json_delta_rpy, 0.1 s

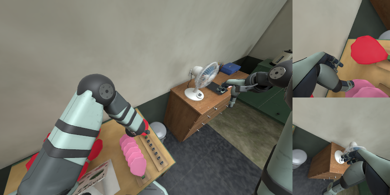R 454 -333 520, 0 0 -100, 100 0 0, 81, tips 13 -10 103, 18 89 104, 3 90 105, -11 90 102. L 446 107 207, -5 12 -99, -97 -23 2, 29, tips 12 -11 104, 12 -68 106, 6 -37 62, -8 -34 55. Base. Camera 136 2 825, 71 2 -71, 3 -100 0

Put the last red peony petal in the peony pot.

{"right": {"position": {"x": -0.3, "y": -0.3, "z": 0.0}}, "left": {"position": {"x": 2.3, "y": -10.0, "z": -5.4}, "rotation": {"roll": -0.6, "pitch": 0.2, "yaw": -8.0}}}
